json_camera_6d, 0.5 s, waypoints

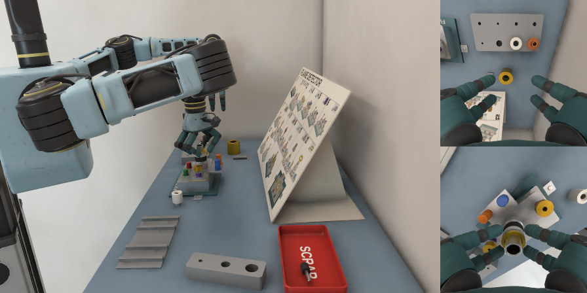R -57 27 1022, 8 95 32, -71 28 -65, 27, tips 19 -22 110, 19 22 109, -19 22 109, -19 -22 109. L -6 -137 1252, 8 95 31, 1 -32 95, 51, tips 19 33 118, 19 -34 119, -19 -36 121, -19 36 121. Base. Camera 423, -8 -95 -31
{"right": {"position": [-0.057, 0.027, 1.022], "rotation": [0.703, 0.170, -0.691, -0.707, 0.278, -0.651], "gripper": 0.027, "thumb": [0.019, -0.022, 0.110], "index": [0.019, 0.022, 0.109], "middle": [-0.019, 0.022, 0.109], "ring": [-0.019, -0.022, 0.109]}, "left": {"position": [-0.006, -0.137, 1.252], "rotation": [-0.997, 0.075, 0.038, 0.012, -0.315, 0.949], "gripper": 0.051, "thumb": [0.019, 0.033, 0.118], "index": [0.019, -0.034, 0.119], "middle": [-0.019, -0.036, 0.121], "ring": [-0.019, 0.036, 0.121]}, "base": [0.000, 0.000, 0.000]}

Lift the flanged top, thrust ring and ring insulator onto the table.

{"right": {"position": [-0.057, 0.029, 1.022], "rotation": [0.703, 0.171, -0.690, -0.707, 0.278, -0.651], "gripper": 0.027, "thumb": [0.019, -0.022, 0.110], "index": [0.019, 0.022, 0.110], "middle": [-0.019, 0.021, 0.109], "ring": [-0.019, -0.021, 0.109]}, "left": {"position": [-0.006, -0.137, 1.253], "rotation": [-0.997, 0.075, 0.038, 0.012, -0.315, 0.949], "gripper": 0.027, "thumb": [0.019, 0.022, 0.109], "index": [0.019, -0.021, 0.109], "middle": [-0.019, -0.022, 0.109], "ring": [-0.019, 0.022, 0.109]}, "base": [0.000, 0.000, 0.000]}
